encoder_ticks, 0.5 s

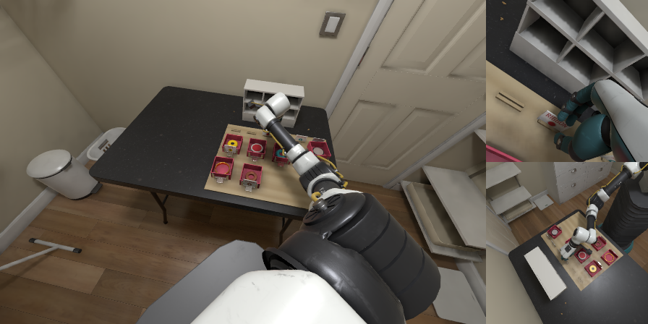R joints 21 44 82 16 -75 46, 488 -592 823, -2 1 -100, 62 -78 -2, 16, tips 15 32 124, 23 62 125, 7 63 125, -10 40 66, -21 39 59. Torso joints 295. Base. Head -40 49. Camera 87 -56 1387, 44 -42 -79, -64 -77 5
2285,2547,2976,2232,1193,2575,16,15,32,124,23,62,125,7,63,125,-10,40,66,-21,39,59,295,0,0,2048,1593,2605

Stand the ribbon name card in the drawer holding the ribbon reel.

2332,2534,2901,2222,1236,2531,16,15,32,124,23,61,125,7,63,125,-10,40,65,-21,39,59,295,0,0,2048,1593,2605
